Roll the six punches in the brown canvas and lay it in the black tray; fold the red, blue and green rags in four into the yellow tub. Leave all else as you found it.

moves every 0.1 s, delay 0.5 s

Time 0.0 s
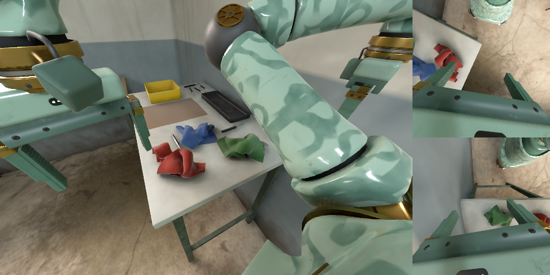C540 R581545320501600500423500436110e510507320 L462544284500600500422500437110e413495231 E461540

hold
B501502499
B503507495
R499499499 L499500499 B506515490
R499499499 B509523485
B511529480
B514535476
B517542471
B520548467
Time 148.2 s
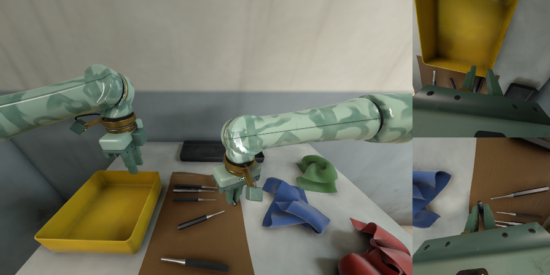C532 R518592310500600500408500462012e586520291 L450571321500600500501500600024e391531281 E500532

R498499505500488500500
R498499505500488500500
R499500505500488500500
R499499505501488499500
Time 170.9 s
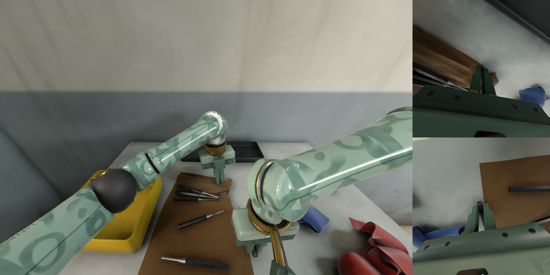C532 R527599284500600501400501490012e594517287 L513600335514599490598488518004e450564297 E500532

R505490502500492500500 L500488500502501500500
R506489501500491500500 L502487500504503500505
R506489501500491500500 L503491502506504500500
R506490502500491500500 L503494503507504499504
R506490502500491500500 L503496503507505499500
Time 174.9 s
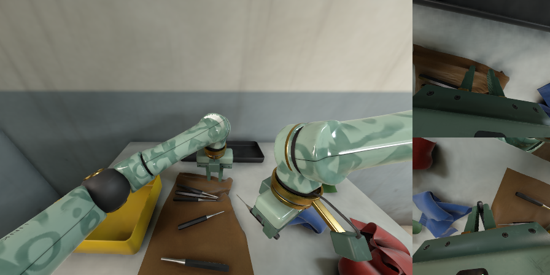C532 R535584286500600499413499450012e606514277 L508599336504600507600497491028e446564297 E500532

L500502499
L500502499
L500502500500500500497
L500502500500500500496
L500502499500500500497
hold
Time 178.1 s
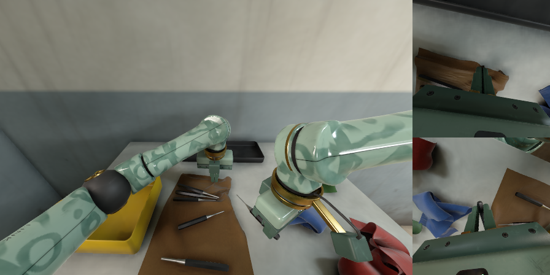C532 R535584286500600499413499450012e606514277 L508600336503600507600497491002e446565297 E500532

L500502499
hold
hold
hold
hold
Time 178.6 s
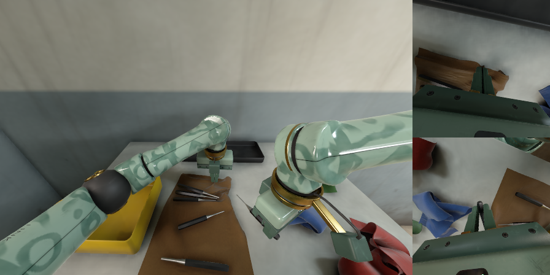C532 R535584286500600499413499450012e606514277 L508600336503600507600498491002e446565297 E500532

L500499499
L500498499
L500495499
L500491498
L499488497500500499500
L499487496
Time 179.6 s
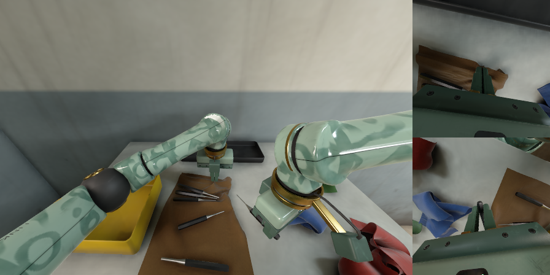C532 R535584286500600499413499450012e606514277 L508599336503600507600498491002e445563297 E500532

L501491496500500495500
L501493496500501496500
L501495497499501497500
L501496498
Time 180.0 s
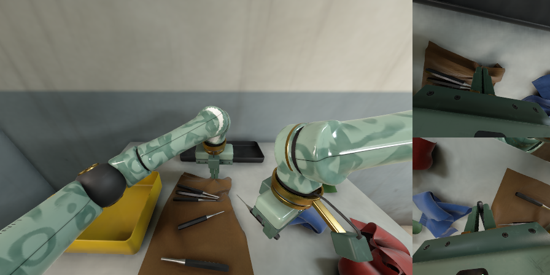C532 R535584286500600499413499450012e606514277 L508593334506600507599495490002e443561298 E500532

hold
hold
hold
hold
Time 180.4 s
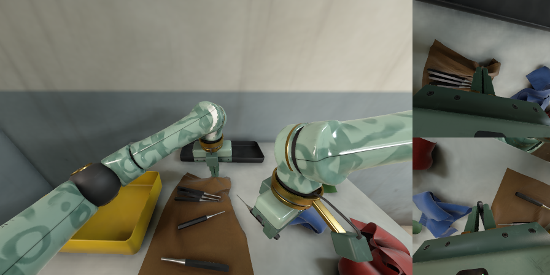C532 R535584286500600499413499450012e606514277 L508590333513599507599488490002e440561298 E500532

hold
hold
hold
hold
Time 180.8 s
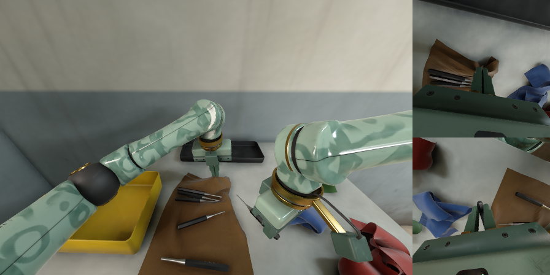C532 R535584286500600499413499450012e606514277 L508589332514599506599487490002e440560298 E500532

hold
hold
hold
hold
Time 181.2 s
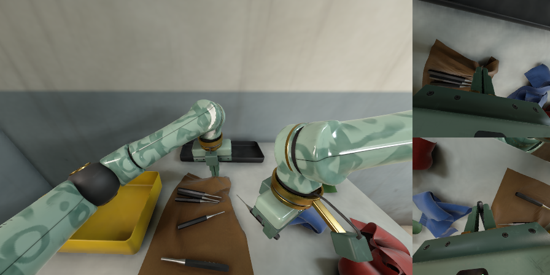C532 R535584286500600499413499450012e606514277 L508589332514599506599487490002e440560298 E500532

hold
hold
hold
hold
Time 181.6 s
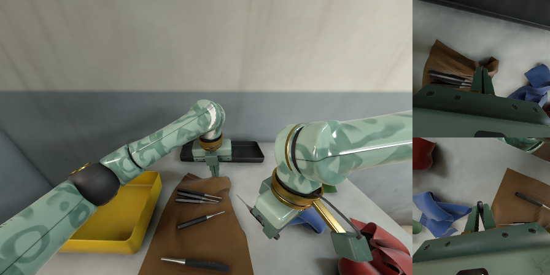C532 R535584286500600499413499450012e606514277 L508589332514599506599487490002e440560298 E500532

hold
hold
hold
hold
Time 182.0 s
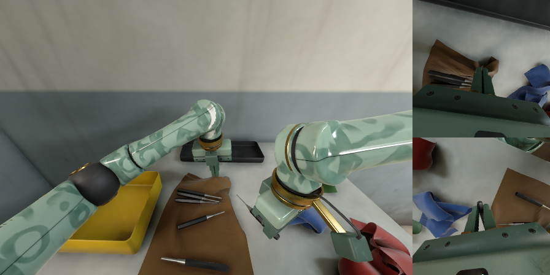C532 R535584286500600499413499450012e606514277 L508589332514599506599487490002e440560298 E500532

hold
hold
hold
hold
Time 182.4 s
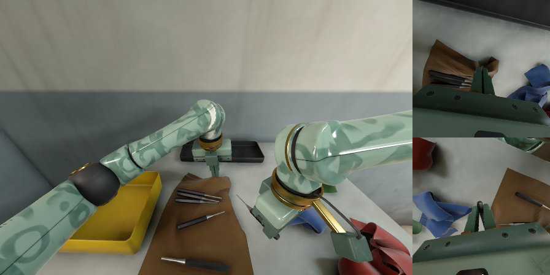C532 R535584286500600499413499450012e606514277 L508589332514599506599487490002e440560298 E500532

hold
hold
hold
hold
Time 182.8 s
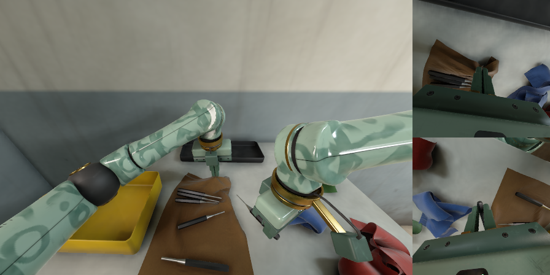C532 R535584286500600499413499450012e606514277 L508589332514599506599487490002e440560298 E500532

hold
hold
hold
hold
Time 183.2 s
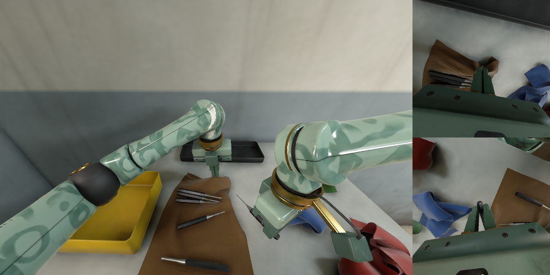C532 R535584286500600499413499450012e606514277 L508589332514599506599487490002e440560298 E500532

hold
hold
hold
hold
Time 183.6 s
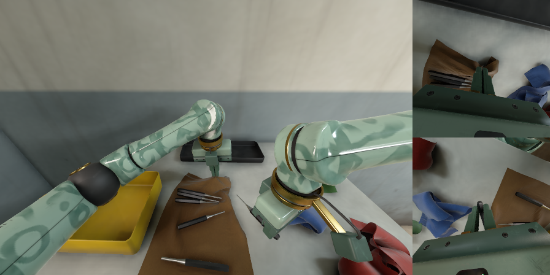C532 R535584286500600499413499450012e606514277 L508589332514599506599487490002e440560298 E500532

L499501498
L498504497501499501500
L497508496501499503500
L497510495500500505500
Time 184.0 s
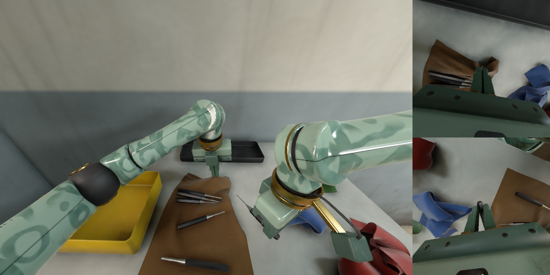C532 R535584286500600499413499450012e606514277 L508589332514599506599487490002e440560298 E500532

L497512494500500505500
L497511495500499505500
L497509496500499504500
L498505497500500503500
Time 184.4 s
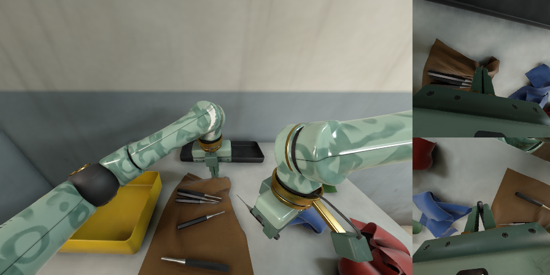C532 R535584286500600499413499450012e606514277 L508590332513599507599487490002e440561298 E500532

L499502498
hold
hold
L500499499500500500514
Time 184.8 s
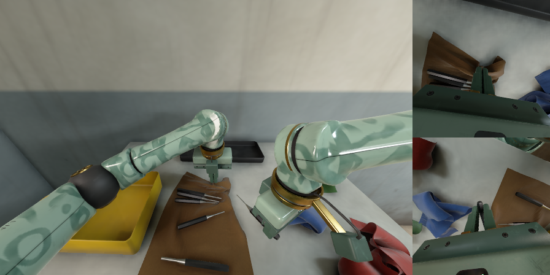C532 R535584286500600499413499450012e606514277 L506595330506600507599494491002e440562298 E500532

hold
hold
L500500500
hold
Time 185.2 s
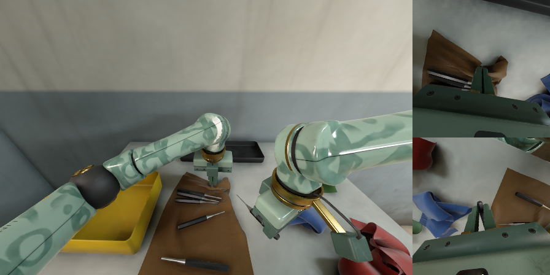C532 R535584286500600499413499450012e606514277 L506596329504600507600497491002e440562298 E500532

hold
hold
L500498499501501499500
L500497500502501498503
L500495501502502498503
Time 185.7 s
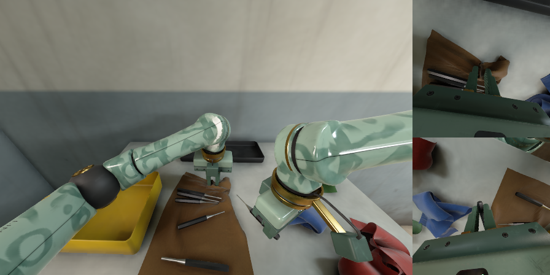C532 R535584286500600499413499450012e606514277 L506597329504600507600497491016e440562298 E500532

L501494501503504497500
L502492501504505496500
L503492502503505495500
L506493504503504496500
L510496506502503498505
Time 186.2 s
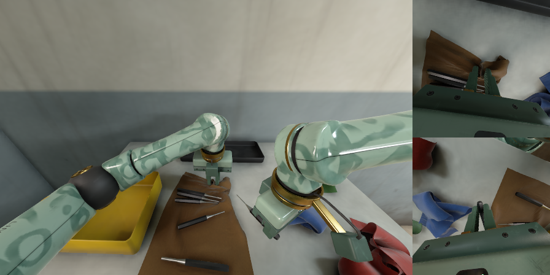C532 R535584286500600499413499450012e606514277 L506596330506599509599495490019e440563298 E500532

L516497508e518503499
L519498509501500499500e523502499
L518499509
L515499508
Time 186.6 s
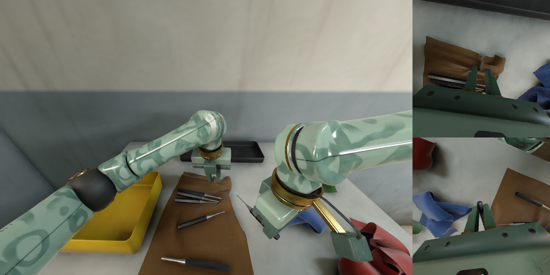C532 R535584286500600499413499450012e606514277 L507593331512598513598490482019e438564297 E500532

L512499505
L508499503500500500503
hold
hold
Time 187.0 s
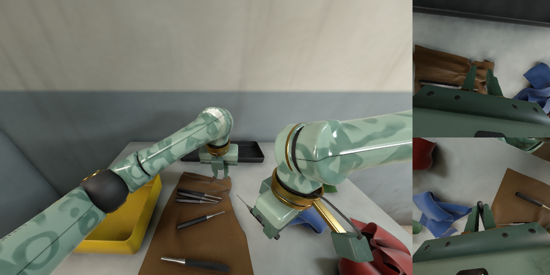C532 R535584286500600499413499450012e605514277 L514592334514598514597489481024e445565297 E500532

L500500500
hold
hold
hold
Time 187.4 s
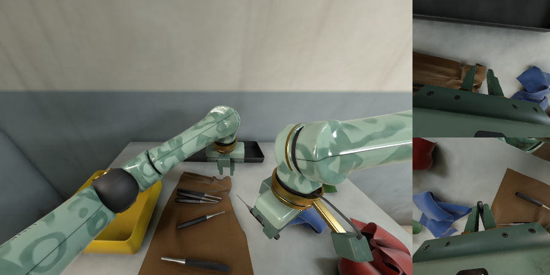C532 R535584286500600499413499450012e606514277 L518592336514598513597489481027e451563297 E500532

hold
L499500501500500501500
L499501503499499502500
L500502503499499502500
L500503504499499502500
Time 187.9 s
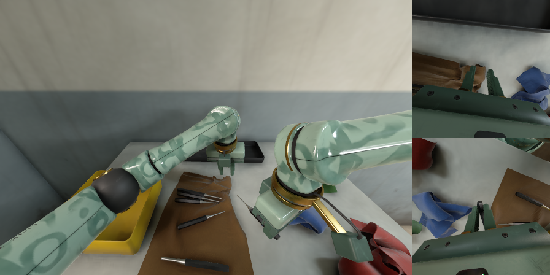C532 R535584286500600499413499450012e606514277 L519592337514598514597489481027e451563297 E500532

L499503505499499503497
L498503505499499503500
L499503505498498503500
L499503504498498503500
L499504504499499503500
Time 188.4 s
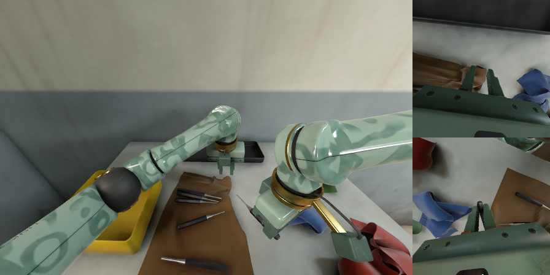C532 R535584286500600499413499450012e606514277 L518593338512598513598491482027e453563296 E500532

L499506503500499502500
L500507501
L500508499
L500508497500500500500
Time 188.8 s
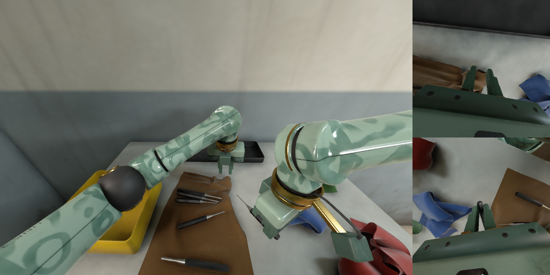C532 R535584286500600499413499450012e606514277 L518594340507599510599495484024e456561296 E500532

L499506495
L499504494
L500501494
L500500495
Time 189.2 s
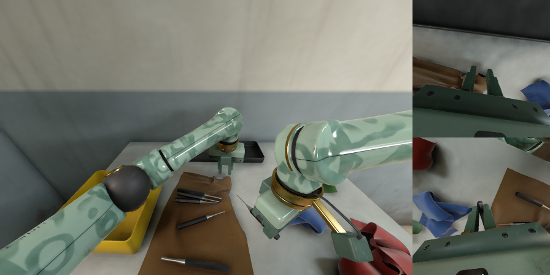C532 R535584286500600499413499450012e606514277 L518597342504599509599497485024e458561296 E500532

hold
hold
hold
hold
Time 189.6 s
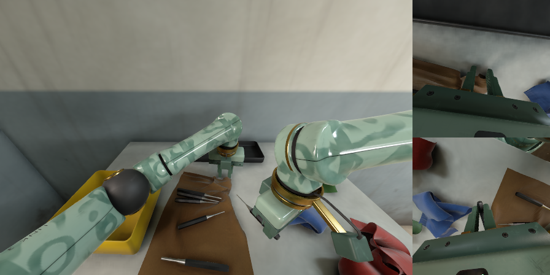C532 R535584286500600499413499450012e606514277 L518600340504599509599497485024e457563295 E500532

hold
L500500500
L500501500
L500501499
L500501499
L500501500500500500496
hold
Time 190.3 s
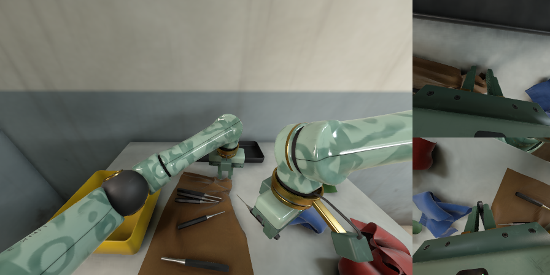C532 R535584286500600499413499450012e606514277 L518600339504599509599497485024e457564295 E500532

L500500499500500501496
hold
L500501500500500500496
hold
L499500499500500500497
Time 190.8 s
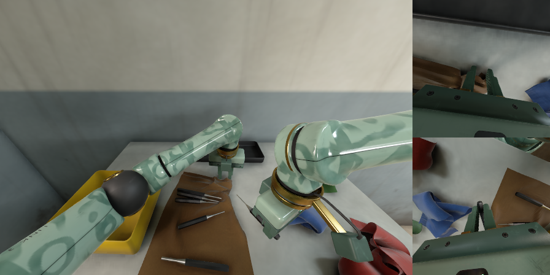C532 R535584286500600499413499450012e606514277 L518600339504599509599497485020e457564295 E500532

hold
L500501500
hold
L500500500500500500497
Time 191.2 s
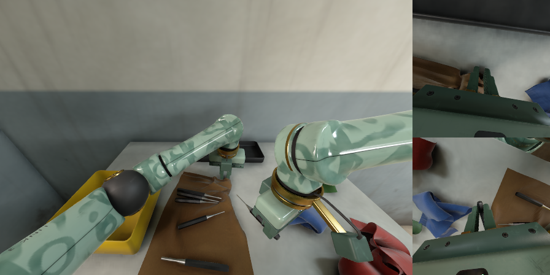C532 R535584286500600499413499450012e606514277 L518600339504600509599498485012e457564295 E500532

hold
hold
L500500499
hold
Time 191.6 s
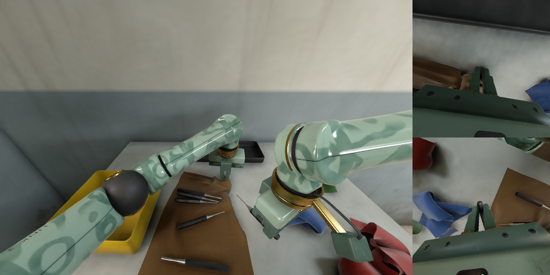C532 R535584286500600499413499450012e606514277 L518600339504600509599498485008e457564295 E500532

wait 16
L500501500
hold
L500500499
hold
hold
hold
hold
hold
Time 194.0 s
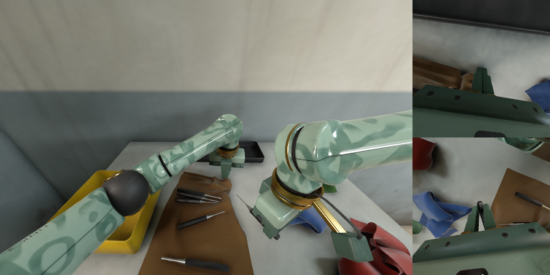C532 R535584286500600499413499450012e606514277 L518600339504600509599498485000e457563295 E500532

hold
hold
hold
hold
hold
L500501500
hold
L500500499
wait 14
L500501500
hold
L500500500
hold
hold
hold
L500498499500500500507
L499495499500499499511
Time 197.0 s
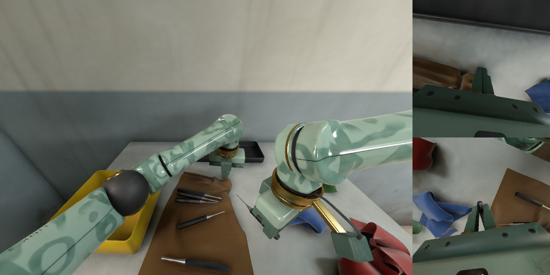C532 R535584286500600499413499450012e606514277 L518600339504600509599498485000e457563295 E500532

L499492500501498498500
L500489500500498498511
L501488498500497498500
L501489495500497498508
L502493492
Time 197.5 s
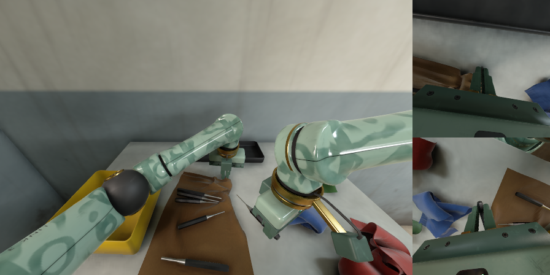C532 R535584286500600499413499450012e606514277 L518600339504600509599497485011e457563295 E500532

L504497489500500500504
L504502489
L503507491
L502510494
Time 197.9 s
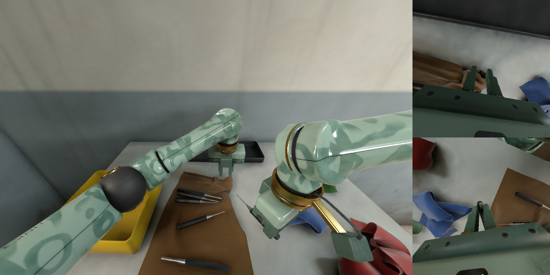C532 R535584286500600499413499450012e606514277 L518595339507599509599494489030e456562296 E500532

L501510497
L500508499
L500505499
L500502499
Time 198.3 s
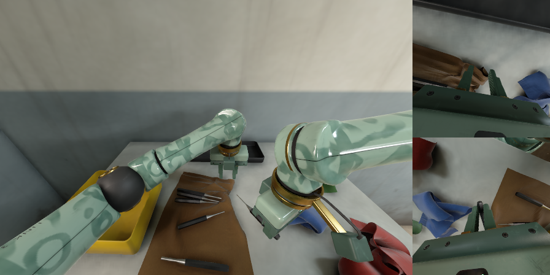C532 R535584286500600499413499450012e606514277 L519595335507599510599494490034e454562296 E500532

hold
hold
hold
L500500499
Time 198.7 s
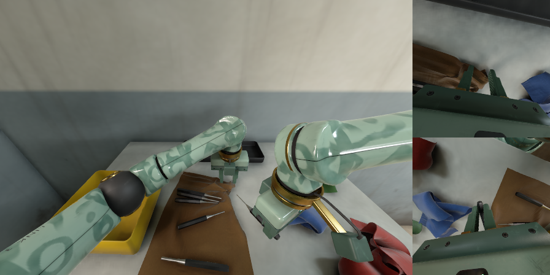C532 R535584286500600499413499450012e606514277 L520599334507599509599494490034e454565296 E500532

L500501499
L500501500
L500501500
hold
L500501499500500500495
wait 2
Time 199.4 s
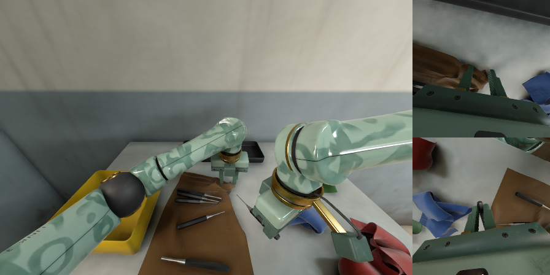C532 R535584286500600499413499450012e606514277 L520600333507599509599494490034e454565295 E500532

hold
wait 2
L500500500500500499496
hold
L500501499500500500496
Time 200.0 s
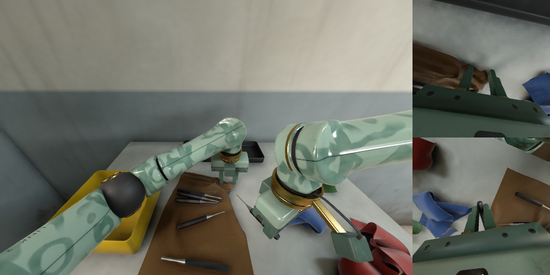C532 R535584286500600499413499450012e606514277 L520600334507599509599494490034e455565296 E500532

L500501499
L500501499500500500496
hold
L500500500500500500496
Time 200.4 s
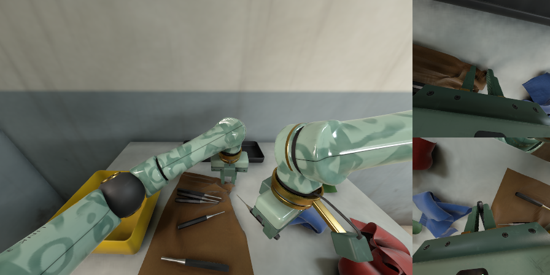C532 R535584286500600499413499450012e606514277 L520600334507599509599494490025e454565295 E500532

hold
L500501500500500500496
hold
L500500499500500499497
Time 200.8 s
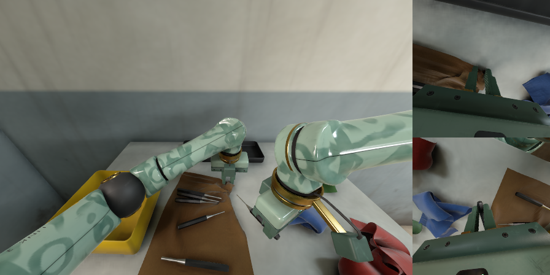C532 R535584286500600499413499450012e606514277 L520600333507599509599494490017e454565296 E500532

hold
L500501499500500500497
hold
hold
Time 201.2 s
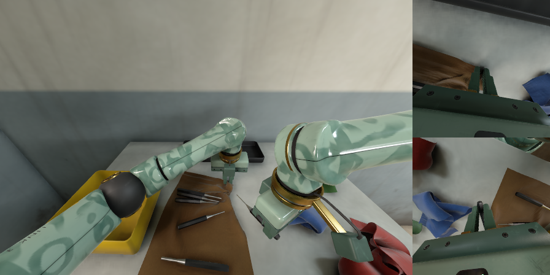C532 R535584286500600499413499450012e606514277 L520600334507599509599494490008e455565296 E500532

L500501500500500500505
hold
hold
L500500500
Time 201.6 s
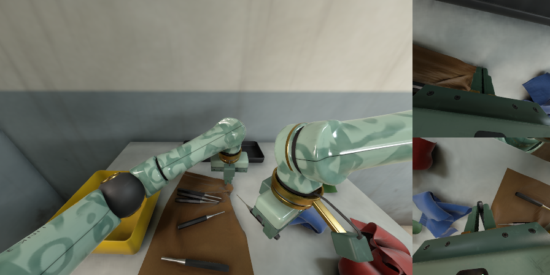C532 R535584286500600499413499450012e606514277 L520600334507599509599494490002e454565296 E500532

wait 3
L500499500501500499500
hold
L500498500502500499500
L501497501502500498500
L501497501502500498500
